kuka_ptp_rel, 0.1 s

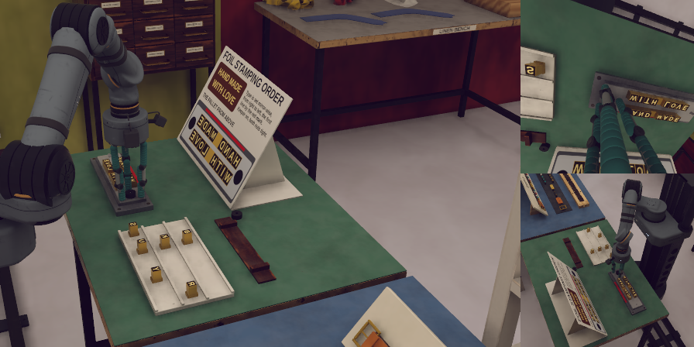R joints 46 -100 42 95 -13 51 165, 402 216 33, 0 0 -100, -83 55 0, 36. Torso joints 737. Base. Camera 80 -1230 853, 37 81 -47, 92 -40 2

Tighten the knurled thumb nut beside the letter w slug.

GRIP(35.7)
